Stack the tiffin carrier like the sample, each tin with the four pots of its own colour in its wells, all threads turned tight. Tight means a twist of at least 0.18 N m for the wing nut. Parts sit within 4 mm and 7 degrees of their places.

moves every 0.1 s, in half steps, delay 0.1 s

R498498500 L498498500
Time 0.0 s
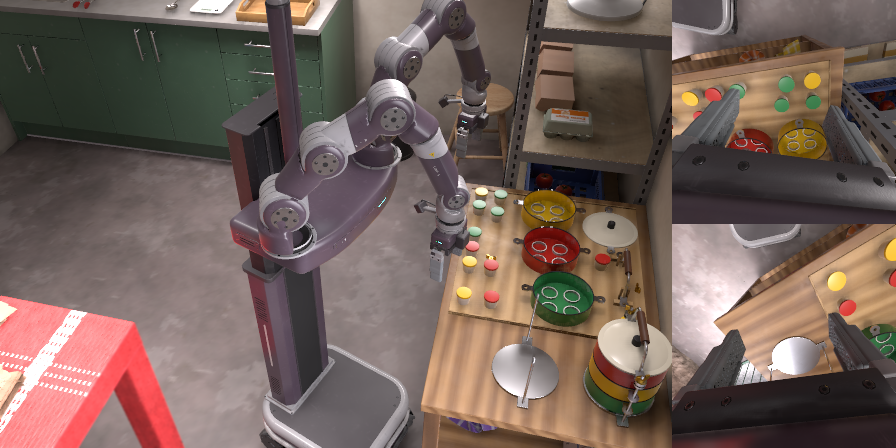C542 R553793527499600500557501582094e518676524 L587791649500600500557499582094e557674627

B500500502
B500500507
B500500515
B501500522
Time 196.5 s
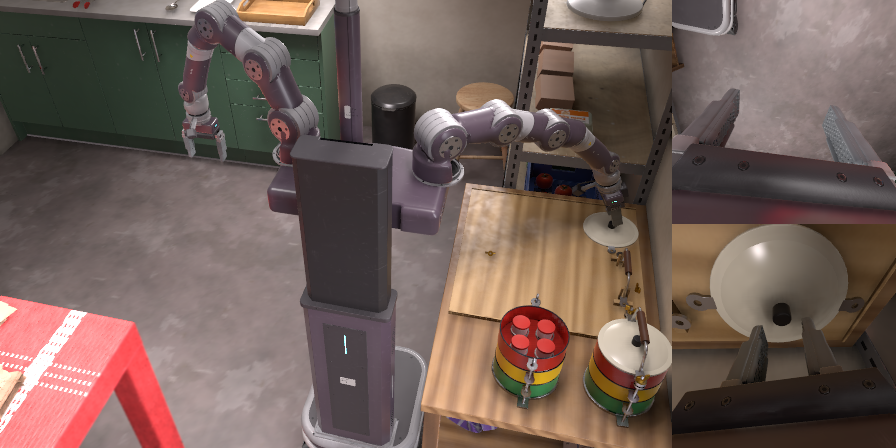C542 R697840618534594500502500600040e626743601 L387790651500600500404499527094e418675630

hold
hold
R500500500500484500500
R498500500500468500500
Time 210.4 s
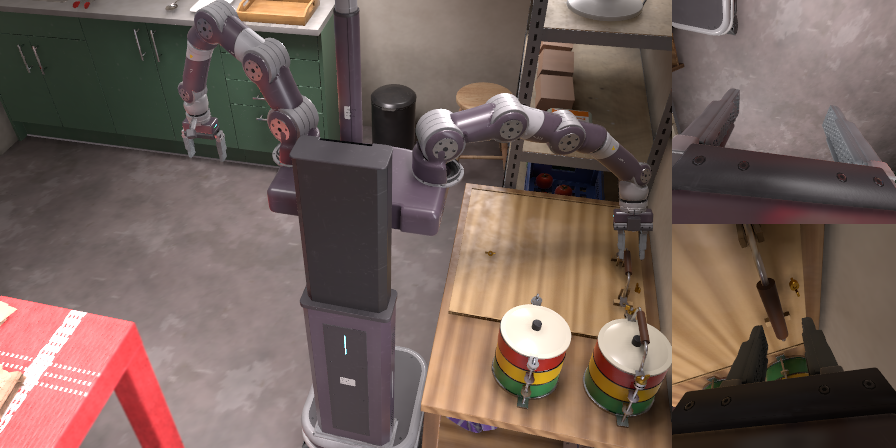C542 R686828562504590456595483473040e629735583 L388790651499600500404499527094e418675630

R498498500
hold
R500502500
R500520500
R498538498
R498544498e502538498 Le498500500
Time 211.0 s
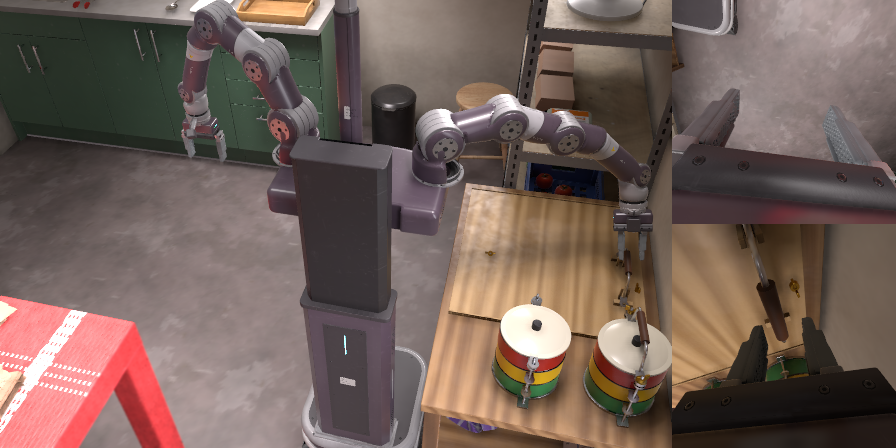C542 R686831562503590456595483473040e629740582 L387790651500600500404499527094e418675630

R500538498
R498522500
R498506500
hold
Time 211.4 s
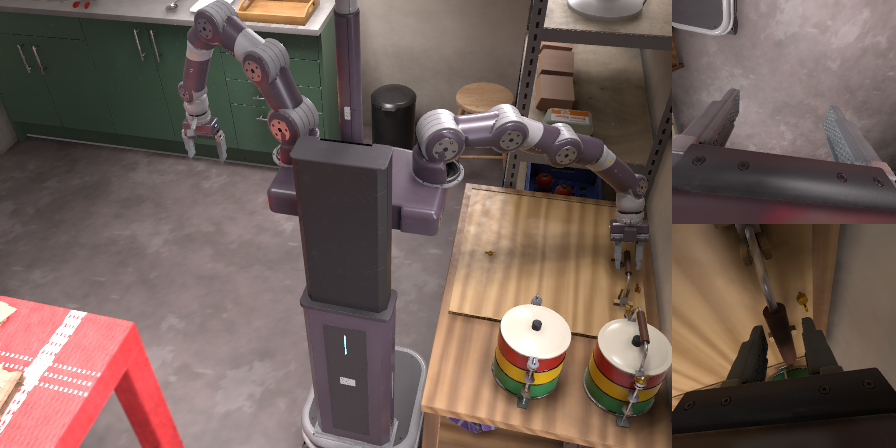C542 R686837562503590456595483473040e629744582 L388790651499600500404499527094e418675631

hold
R500498500500500498460
hold
hold
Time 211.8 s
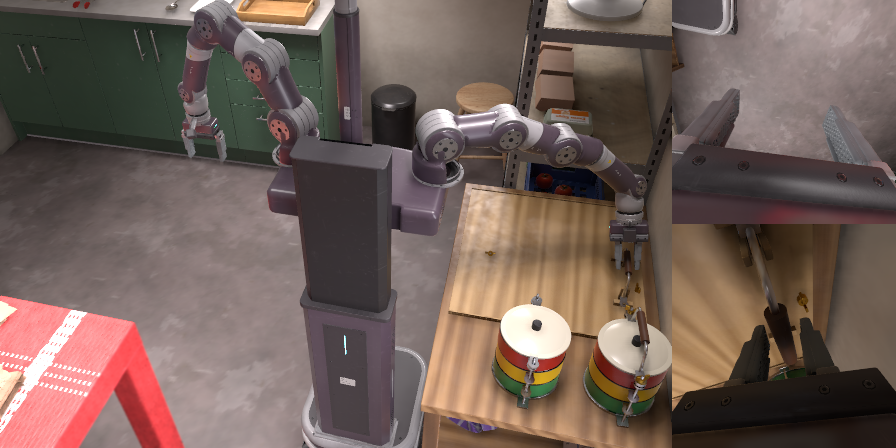C542 R686838562504590456595483473020e629744582 L388790651500600500404499527094e418675631

hold
R498492500
R498464500
R498432498
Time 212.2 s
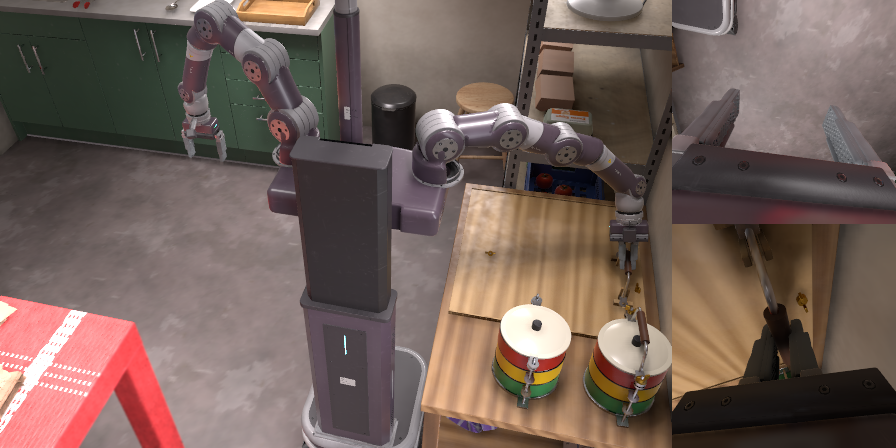C542 R686837562504590456595482473017e629743582 L388790651500600500404499527094e418675631

R498396498
R489380491
R462388471
R432410447
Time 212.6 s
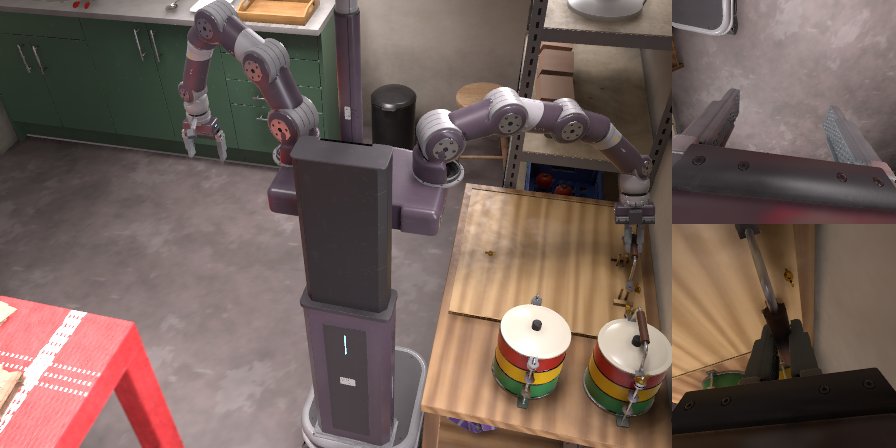C542 R686818561505590456595482474017e629723582 L388790651499600500404499527094e418675631

R411438429
R400460420
R396470416
R396472418
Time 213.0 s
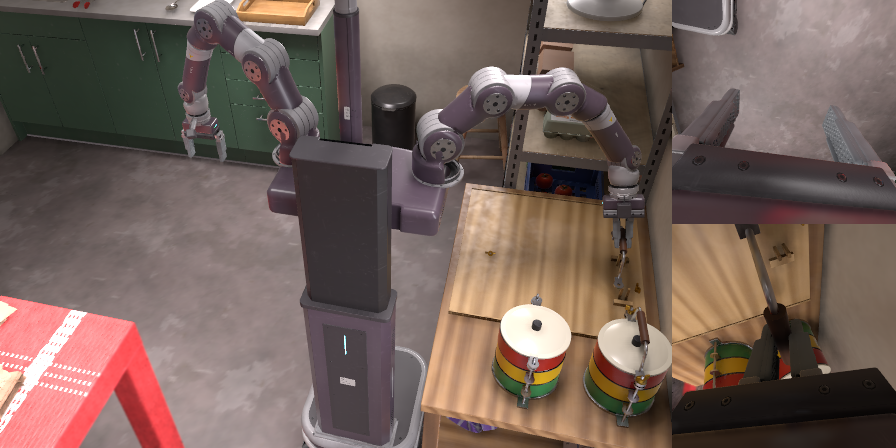C542 R668804548505590457595482474017e619700574 L387790651499600500404499527094e418675631

R396472418
R396470418
R394470418e439454453
R394472418e437458453
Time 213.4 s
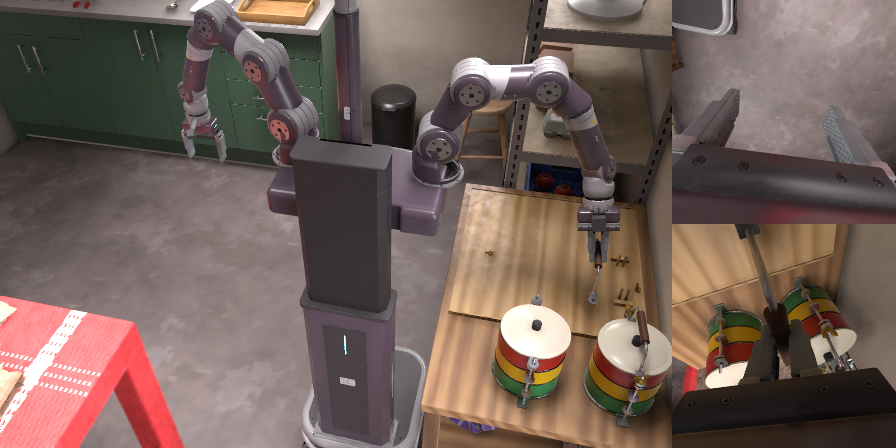C542 R643797529505590457595482473017e603685561 L387790651499600500404499527094e418674631

R396472420
R401474425
R420478438
R441484456
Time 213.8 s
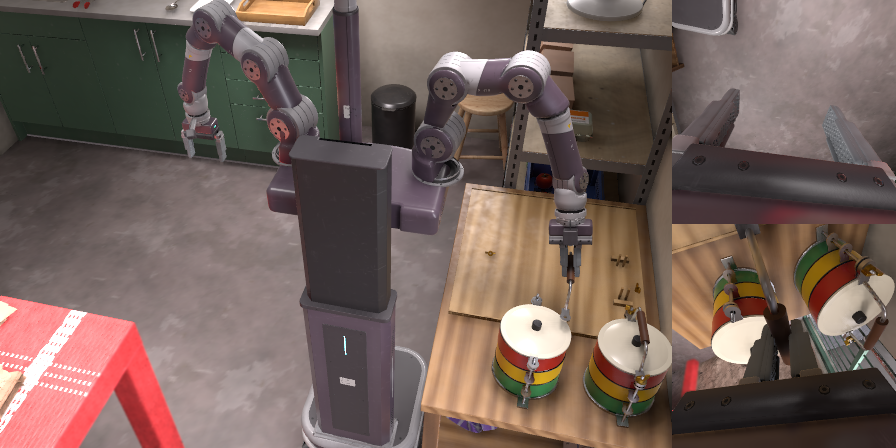C542 R621792513505590457595482473017e588679554 L387790651500600500404499527094e417674631

R468490476498500504500
R491496491
hold
hold
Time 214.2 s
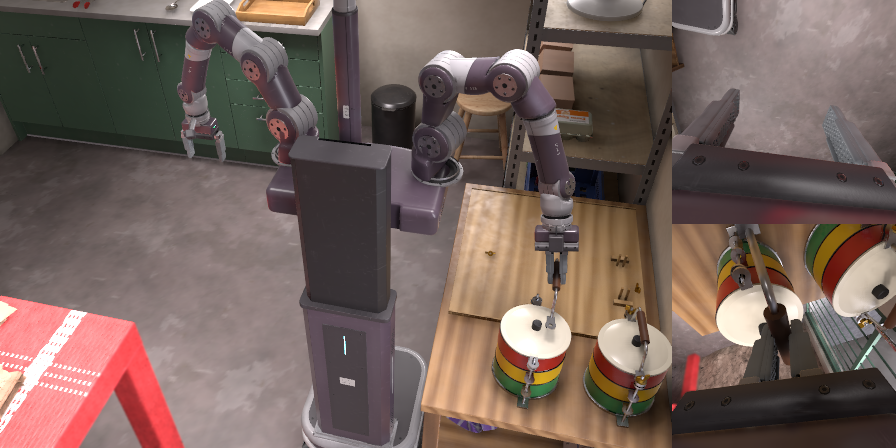C542 R615790508504590457595483473017e586678553 L387790651500600500404500527094e417674631

hold
hold
R486500477
R467500451500500498500
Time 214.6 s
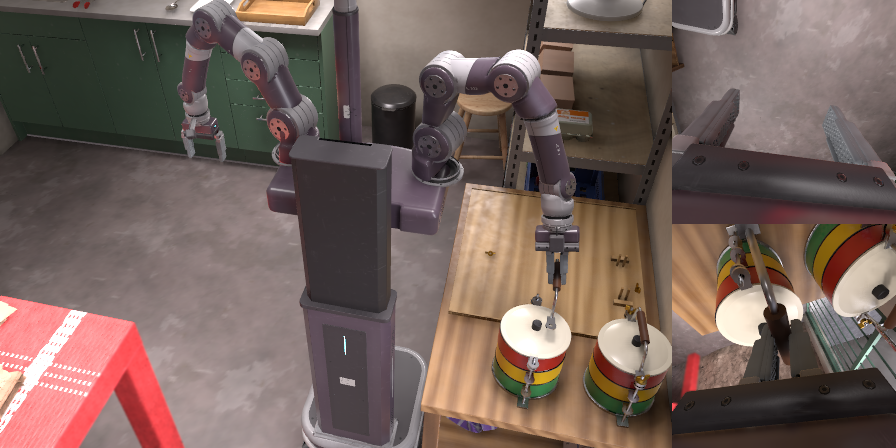C542 R614790506504590457595483474017e585678552 L387790651500600500404500527094e417674631

R453500432
R447502426
R458512443498498500500
R475522464
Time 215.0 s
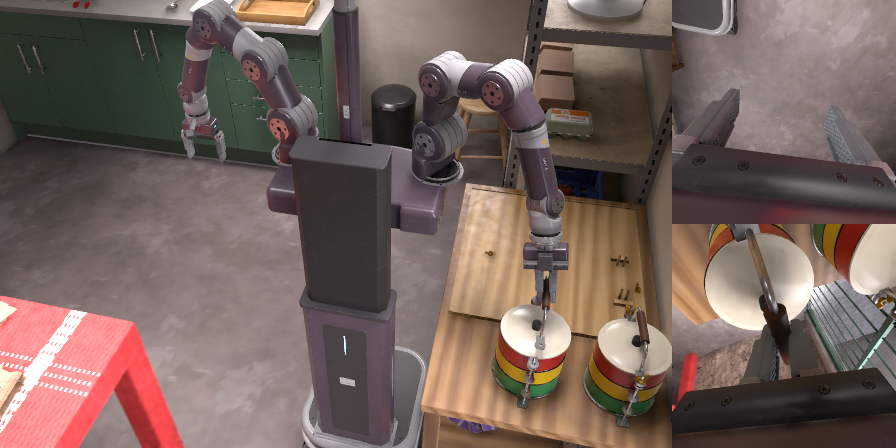C542 R605791494505590457595482474017e580679546 L387790651500600500404500527094e417674631

R489518485
hold
hold
hold
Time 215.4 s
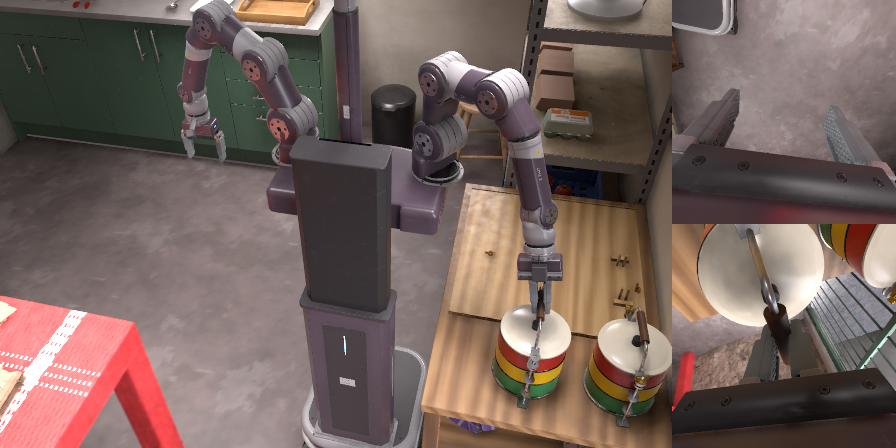C542 R603794491506590457595482474017e578682543 L387790651500600500404500527094e417674631

hold
hold
R504498502
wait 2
R502500502
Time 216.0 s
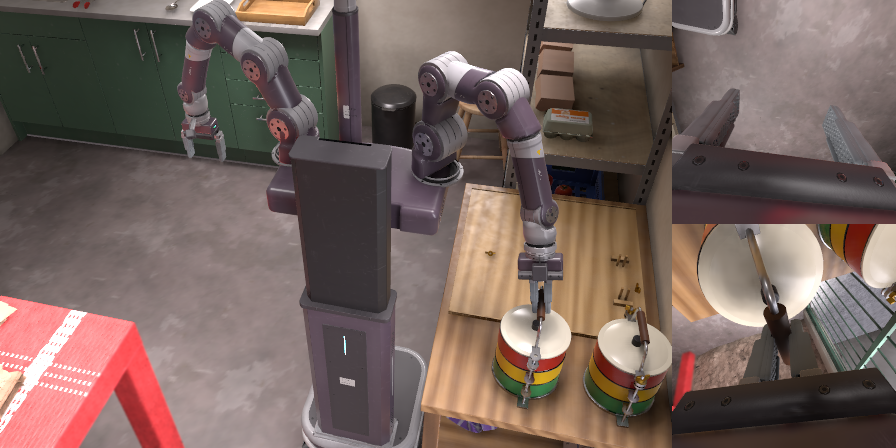C542 R603794491505590457595482474017e578682543 L387790651500600500404500527094e417674631

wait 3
R502502502
R502506502
R500508502
R502510500
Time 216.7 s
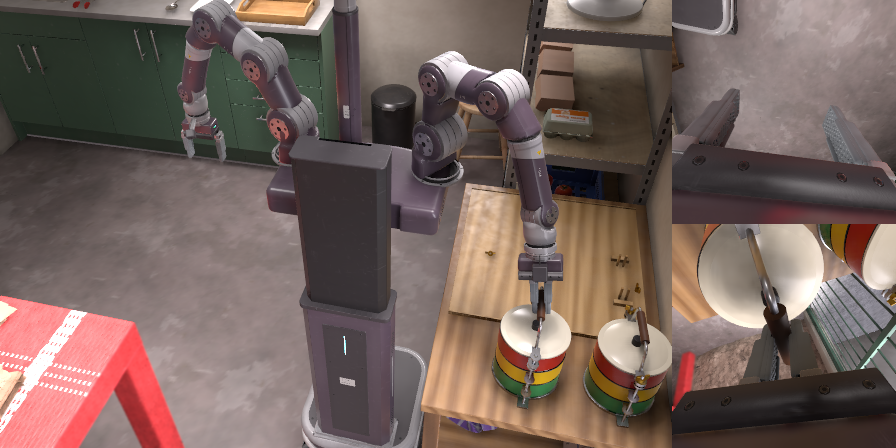C542 R603795491505590457595482474017e578684543 L387790651500600500404500527094e417674631

R502510500
R500510502
R502508500
R502508502
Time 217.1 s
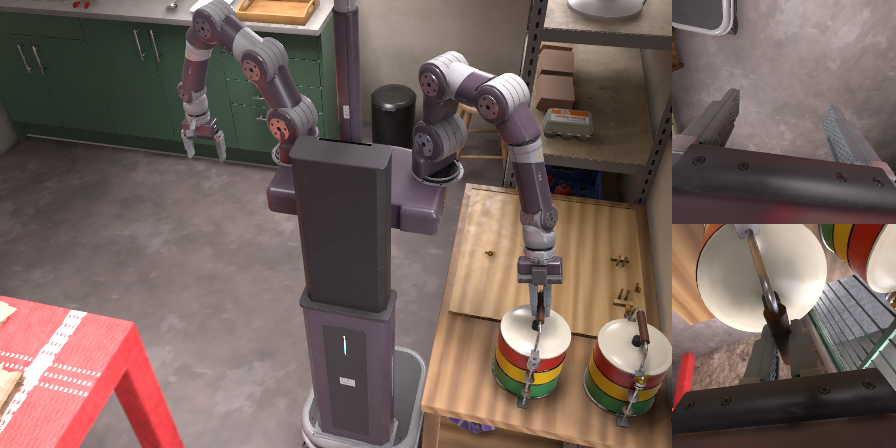C542 R603798491505590457595482474017e579686543 L387790651500600500404500527094e417674631

R502508502
R500508500
R500510502
R502506502
